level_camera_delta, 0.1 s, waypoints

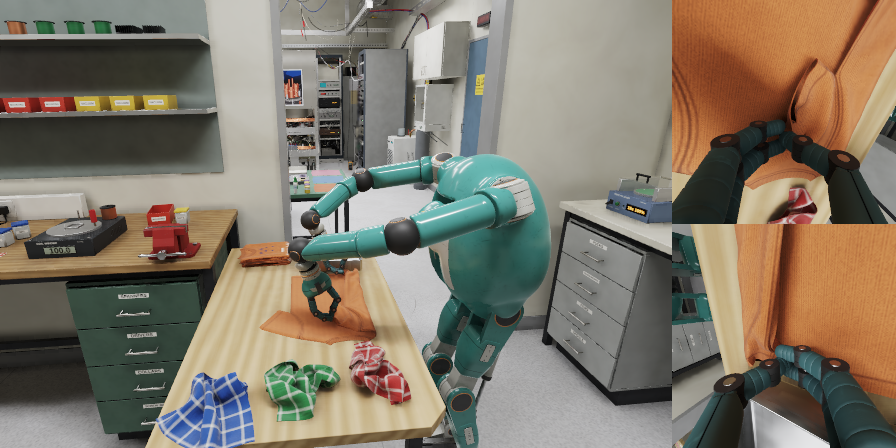R 8 637 1332, 47 88 4, -88 47 -9, 0, tips 0 1 141, 12 -1 143, -12 4 145. L -29 637 1017, 34 94 4, 89 -33 31, 0, tips 0 4 141, 12 -7 145, -12 -4 144. Base. Camera 668, -1 32 95, 100 2 0

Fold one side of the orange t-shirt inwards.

R494500498500500501500t500519487i500485491m500479488 L497501500500500500501t500480487i500520490m500518490 B499500500
